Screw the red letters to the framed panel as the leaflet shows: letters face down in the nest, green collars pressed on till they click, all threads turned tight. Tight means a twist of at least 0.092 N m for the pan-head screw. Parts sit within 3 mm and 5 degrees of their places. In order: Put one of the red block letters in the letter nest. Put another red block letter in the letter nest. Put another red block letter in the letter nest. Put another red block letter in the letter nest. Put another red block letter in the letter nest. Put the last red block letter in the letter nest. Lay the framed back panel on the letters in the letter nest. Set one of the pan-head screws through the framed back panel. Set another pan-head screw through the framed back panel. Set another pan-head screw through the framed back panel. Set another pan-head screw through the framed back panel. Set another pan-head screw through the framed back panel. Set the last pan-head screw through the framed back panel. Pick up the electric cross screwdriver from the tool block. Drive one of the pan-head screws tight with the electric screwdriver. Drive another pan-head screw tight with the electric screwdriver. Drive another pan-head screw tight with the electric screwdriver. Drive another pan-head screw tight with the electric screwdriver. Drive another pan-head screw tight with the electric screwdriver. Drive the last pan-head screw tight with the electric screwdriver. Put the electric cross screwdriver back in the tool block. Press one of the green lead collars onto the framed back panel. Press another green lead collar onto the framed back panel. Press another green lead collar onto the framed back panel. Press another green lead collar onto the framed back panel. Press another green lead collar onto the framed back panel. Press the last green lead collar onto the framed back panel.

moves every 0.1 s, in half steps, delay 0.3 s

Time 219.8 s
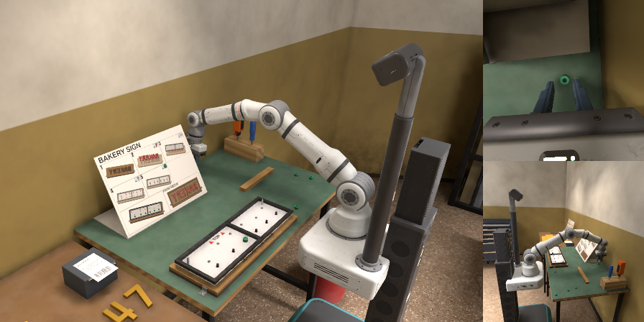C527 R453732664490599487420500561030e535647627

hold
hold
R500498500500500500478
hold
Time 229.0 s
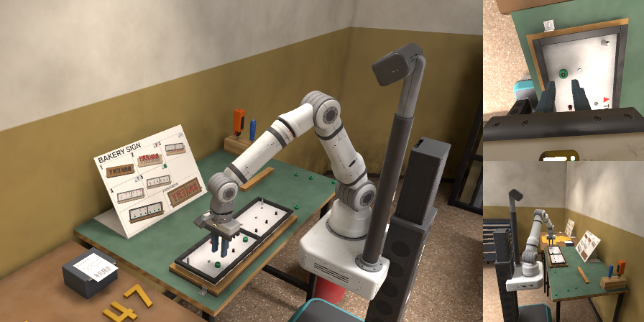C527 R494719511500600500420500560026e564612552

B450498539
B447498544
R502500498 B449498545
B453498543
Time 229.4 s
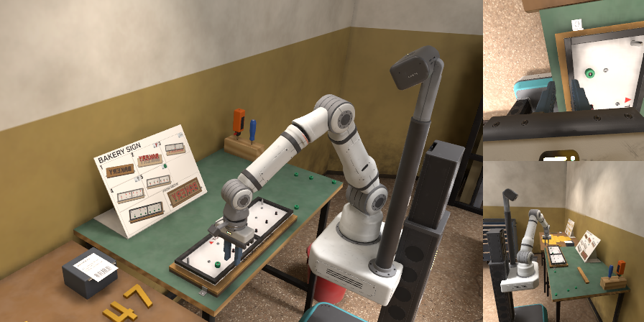C527 R509719499500600500418500557026e579612540

B461498538
B472497532
B485497521
hold
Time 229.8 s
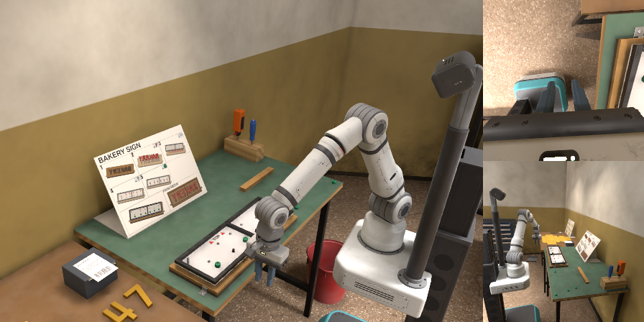C527 R532719478499600500414500551026e597612526

R495500505
hold
hold
hold
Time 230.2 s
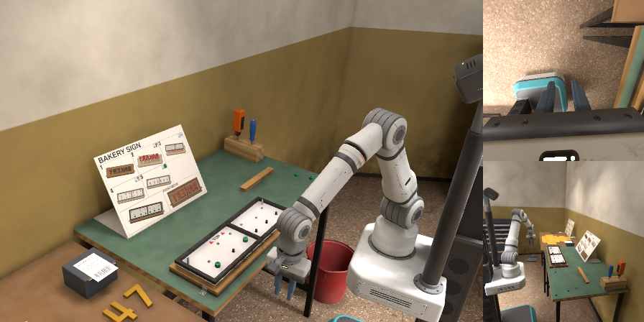C527 R539719470499600500412500547026e601612522

hold
hold
R501500504500500500504 B500500500
R505500521
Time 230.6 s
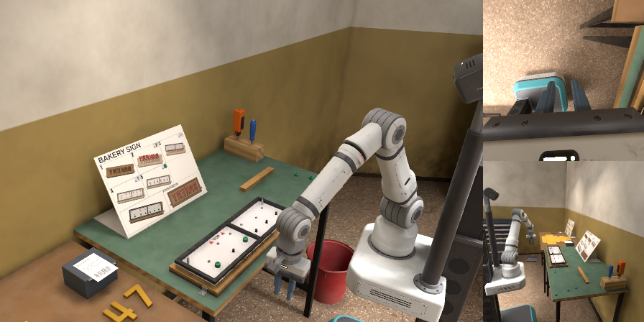C527 R539719470500600500412500547026e601612522

R509500547
R516498578
R519498602
R523500620
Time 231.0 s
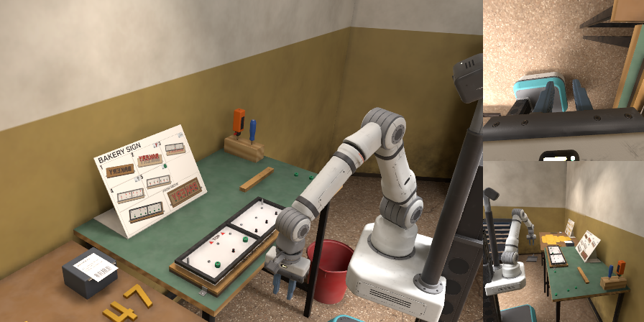C527 R540719473500600500412500547030e602610524

R525500630
R526500633
R526500633
R526500632
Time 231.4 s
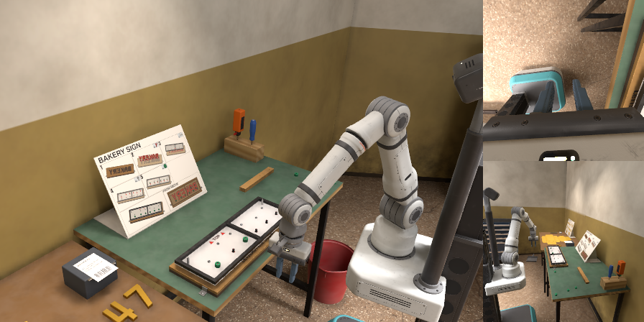C527 R544719497499600499412500547030e608604536

R526500633
R526500633
R527500635
R524500634
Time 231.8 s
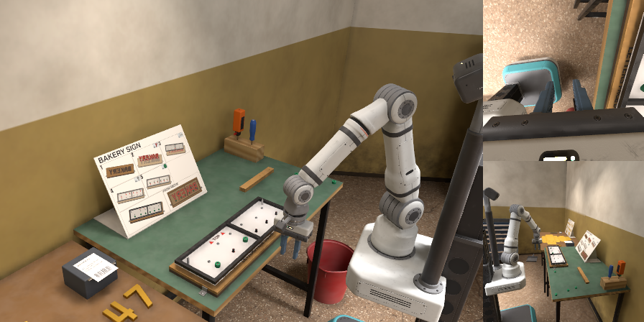C527 R549719524499600499412500547030e616599548

R524500634
R524500634
R526498633
R525498636
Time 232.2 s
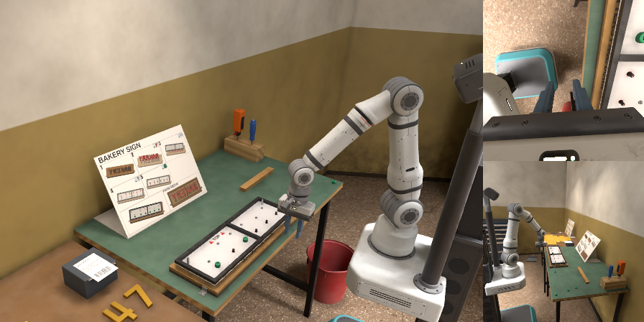C527 R554719547499600499412500547030e623597556

R525500636
R525500636
R526500633
R524500634504500499500
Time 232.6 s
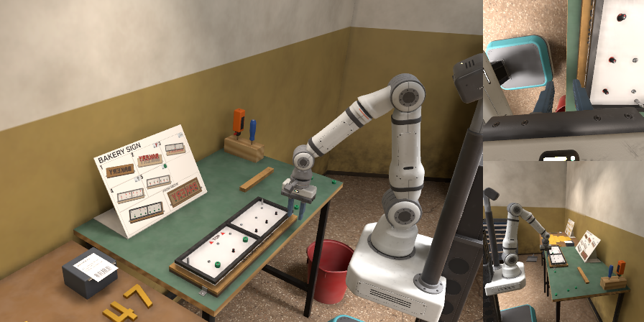C527 R559719577499600498412500547030e626597562

R523504630
R518528605
R513552573
R506558536
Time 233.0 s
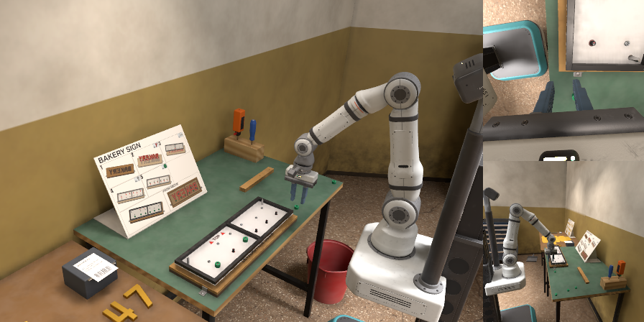C527 R564719604499600499412500547030e624598569

R501548514
R500526502
hold
hold
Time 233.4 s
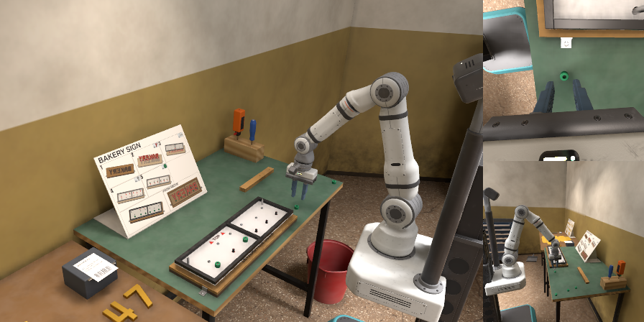C527 R566728613500600499412500547030e617601577

R500500500
hold
hold
R500516500500500498500
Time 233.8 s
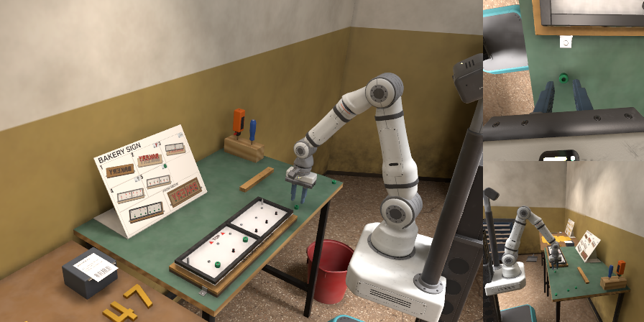C527 R566730613500600500412500547030e616601578

R498534500
R498542500
R500534500
R502518500
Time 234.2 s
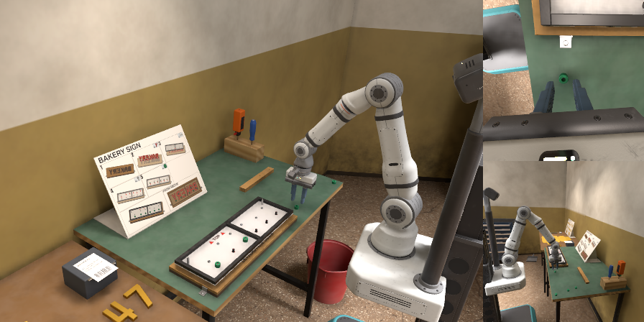C527 R566734613500600500412501547030e613602580

hold
hold
R500500500500500500478
R500500500
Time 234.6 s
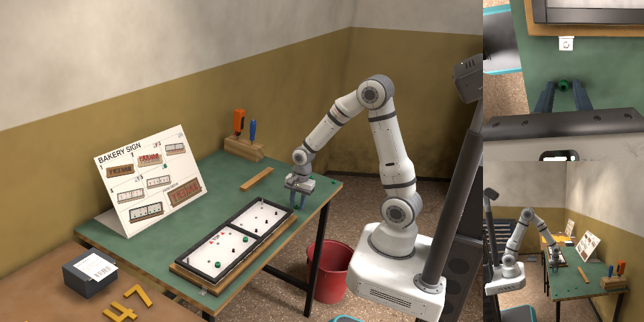C527 R566738613500600500412501547030e610604582

hold
hold
hold
hold
hold
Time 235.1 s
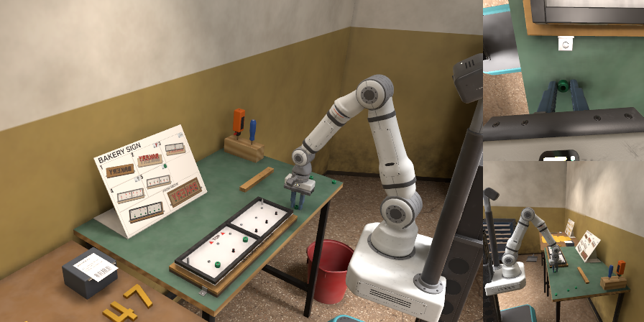C527 R566738613501600500412501547018e610604582

hold
R497476497
R493450489
R473434463
R452440433
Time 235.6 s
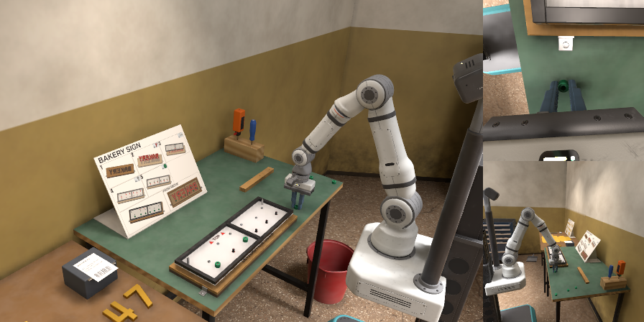C527 R565737613501600500412501547017e611604581

R430458407
R418474393
R415484386
R412486383
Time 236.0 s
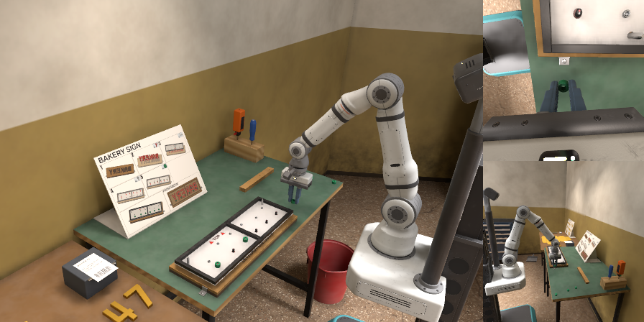C527 R557725602501600500412500547017e615600572

R414486382
R414486384
R412488385
R412488385
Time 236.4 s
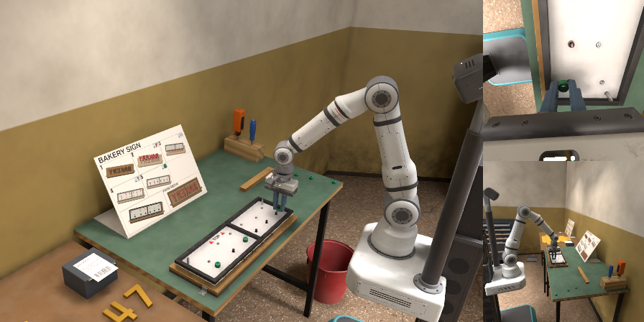C527 R540722579501600501412501547017e608602565

R412486383
R414486382
R414486384
R417492390
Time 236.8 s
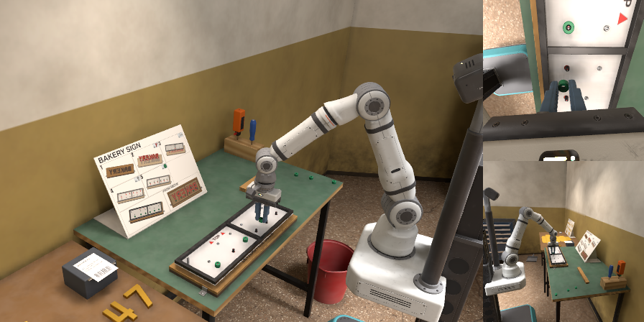C527 R523719555501600501412501547017e598606557

R433510413
R453530439
R477542470
R491542488
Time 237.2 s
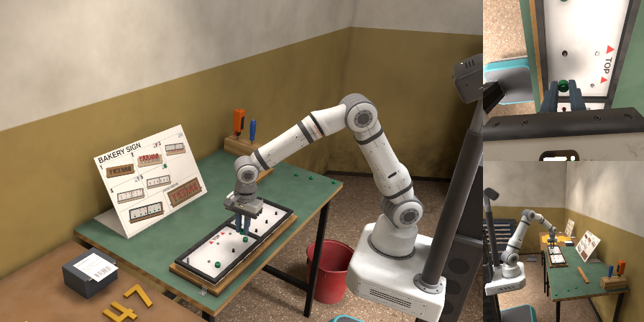C527 R506719532501600501412501547017e587613548

R498528498
hold
hold
hold
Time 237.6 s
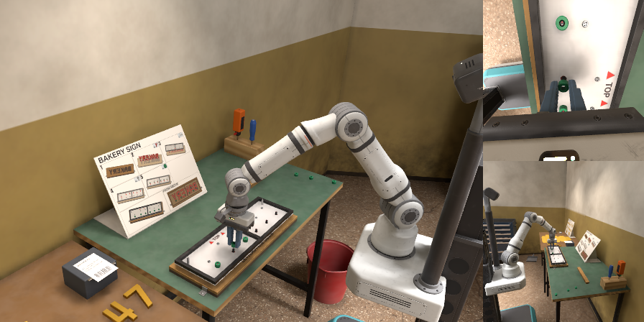C527 R504726530501600500412501547017e582618545

hold
R502504502
R502510502
R502516502
R500518500
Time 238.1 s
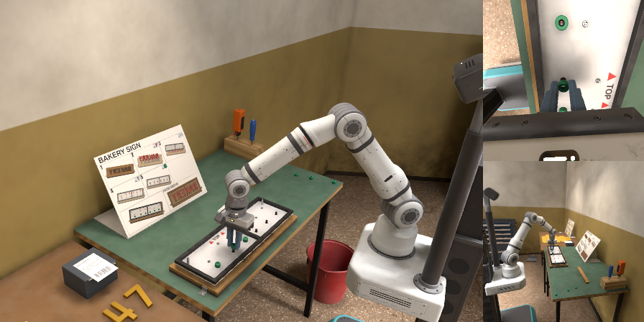C527 R504726530501600500412501547017e582618545

R502520500
R502524502
R502522502
R502526502
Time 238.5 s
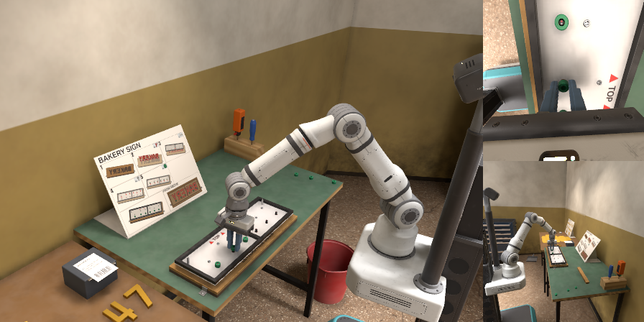C527 R504729530500600500412500547017e580619545

R502528502
hold
hold
hold
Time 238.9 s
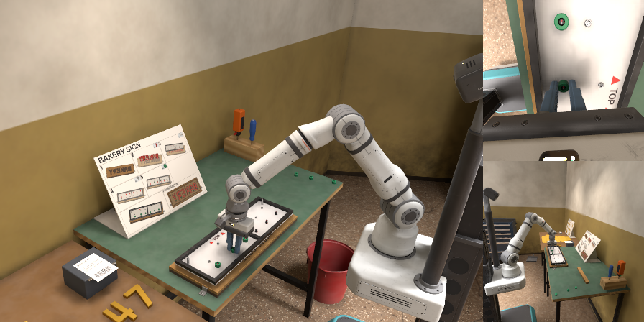C527 R504730530500600500412500547017e580619545

R502510502
R502502502500500498510
R502500502
hold
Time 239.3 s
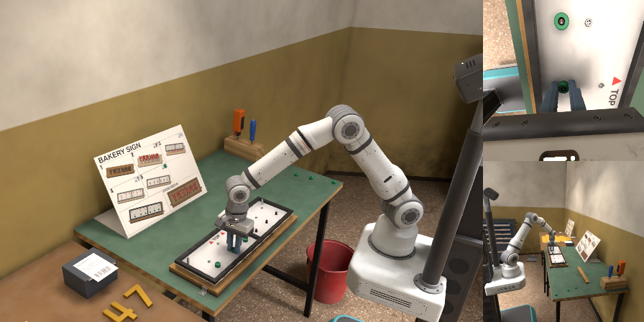C527 R504731530500600500412500547017e580619545

hold
hold
hold
hold
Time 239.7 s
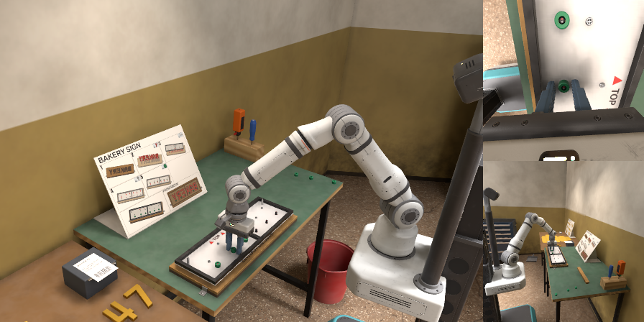C527 R505731530500600499412501547027e580619545

hold
R501476504
R505452513500500500503
R520438545
R539448579
R552468611
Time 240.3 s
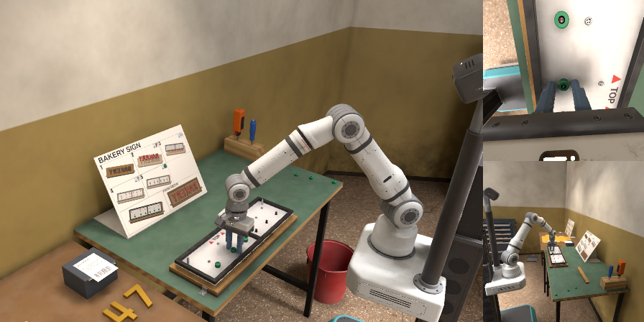C527 R505726531501600500412501547027e582617546

R557488626
R561498632502500500500
R561500634
R561500634
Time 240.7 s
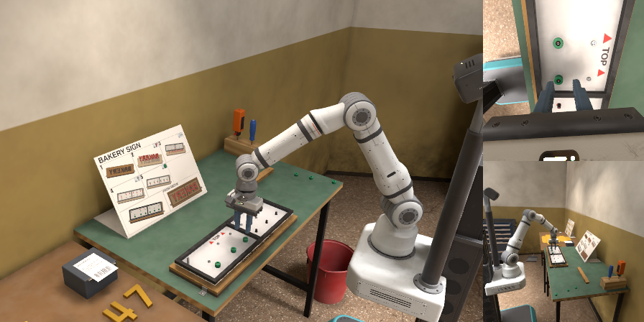C527 R514719551500600499412501547030e592610555

R561500634
R561500634
R562500636
R562500636
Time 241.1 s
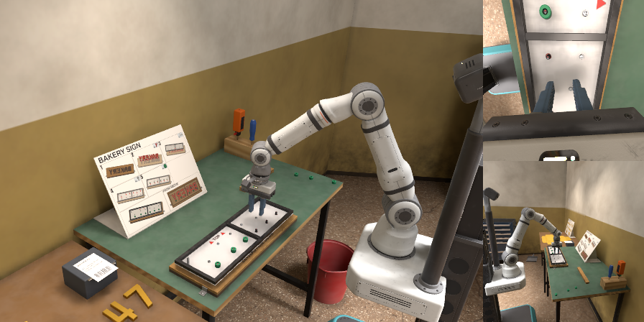C527 R526719577500600499412500547030e600605565

R561500634
R561498634
R562500636
R562500636
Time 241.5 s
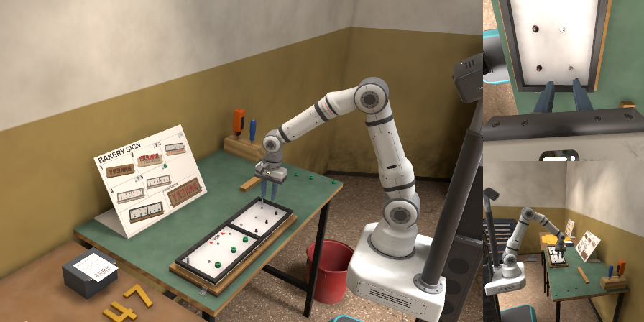C527 R539719608500600499412500547030e606604575

R562500636
R561498634
R560500636
R560500636
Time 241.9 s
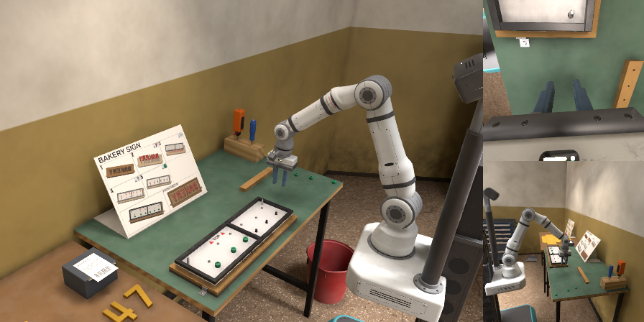C527 R550719631500600499412500547030e610605585

R562500636
R562500636
R559504632
R548526610
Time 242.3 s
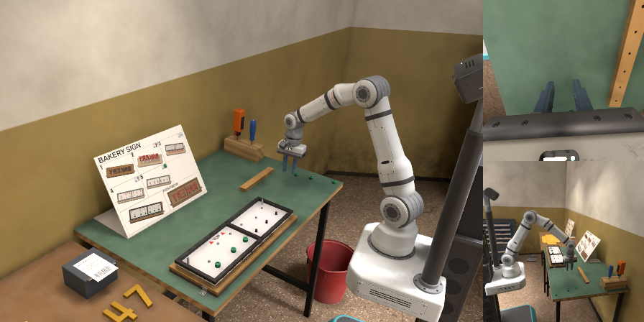C527 R562719658500600499412500547030e612609598

R535548582502500500500
R518558545
R508552517
R500530502
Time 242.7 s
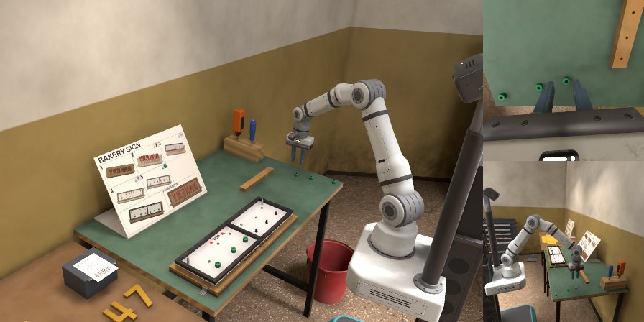C527 R572725682500600499412500547030e613617611

R500512498
hold
hold
hold
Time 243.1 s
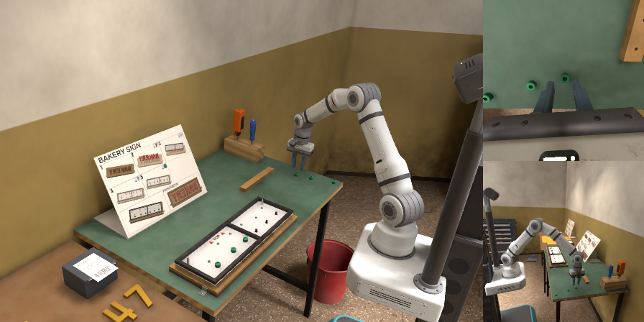C527 R573730682500600500412500547030e612620615

R497518503
R495536503
R497544503
R498536500
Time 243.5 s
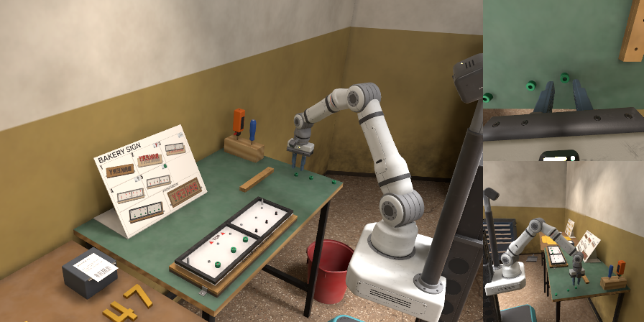C527 R572732682500600500412500547030e611620615

R500520500
hold
hold
R502498498500500500478
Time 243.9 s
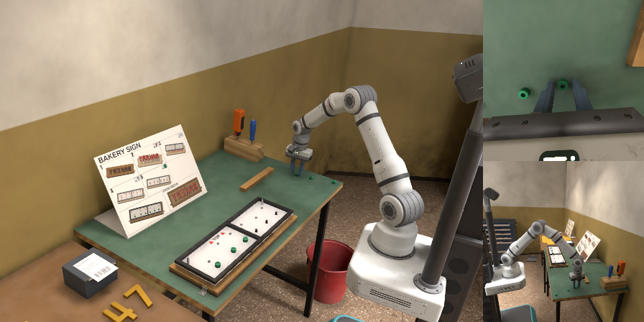C527 R572738683500600500412500547030e610623618

hold
R500500500
hold
hold
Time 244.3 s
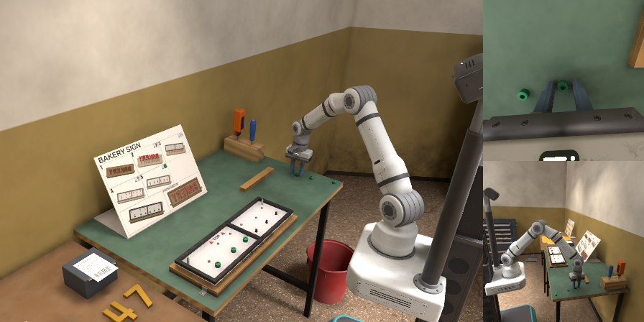C527 R572738683500600500412500547027e610623618

hold
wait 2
R499476496
R495452487
R484436456
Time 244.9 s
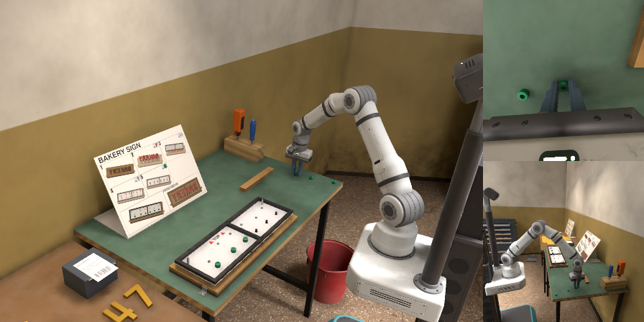C527 R572738683500600500412500547016e610623618

R470442423
R455458391
R449476374
R447488366
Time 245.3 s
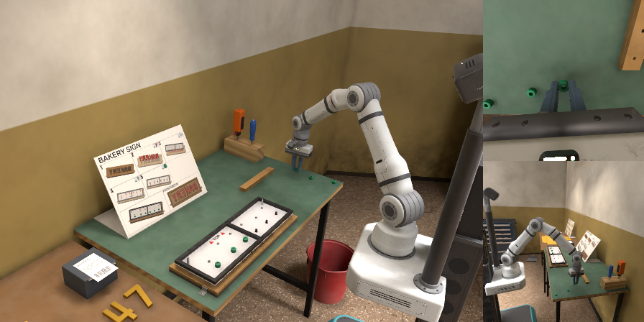C527 R568727672500600500412500547016e611616610

R447488366
R447488364
R447488364
R445490367
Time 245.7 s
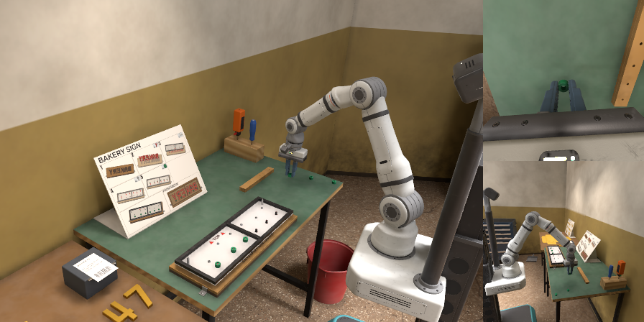C527 R559724649500600501412500547016e610609595

R445490367
R445488367
R447488364
R447488364
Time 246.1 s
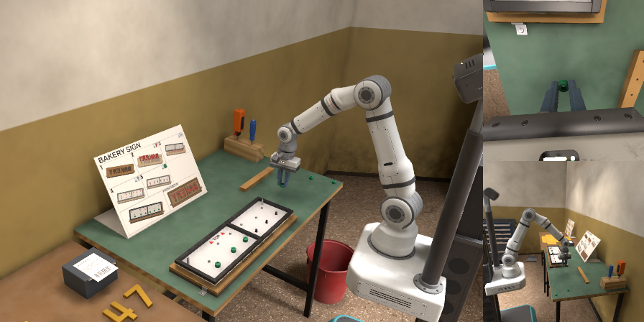C527 R548722622501600501412500547016e609605581

R445488365
R443488365
R445488367
R445490367
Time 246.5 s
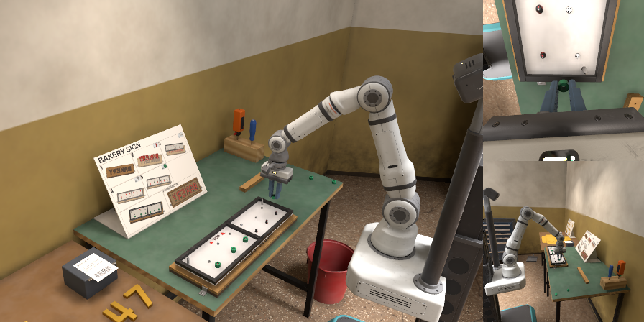C527 R538720595501600501412500547016e607603570

R446492373
R456510397
R469530429
R484542465
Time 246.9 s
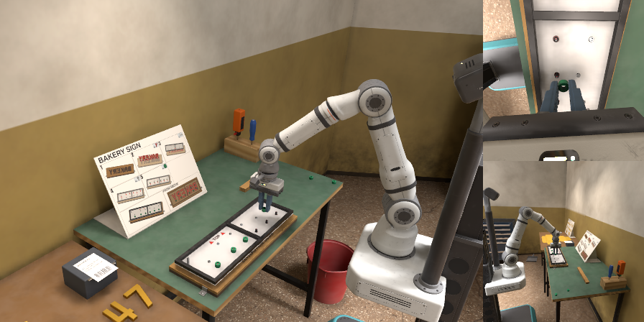C527 R527718568500600501412500547016e603604561

R493542487
R500528498
hold
hold
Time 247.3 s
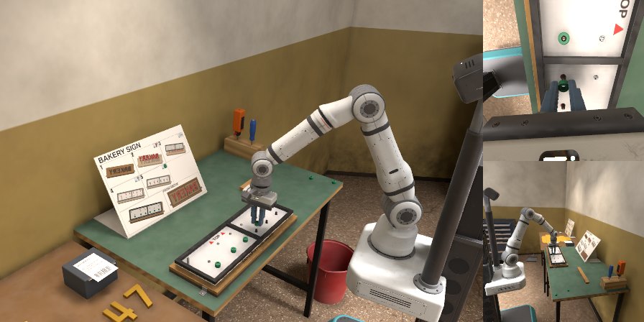C527 R524724559501600500412500547016e596607558

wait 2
R500506502
R500512502
R500520500
R500522500
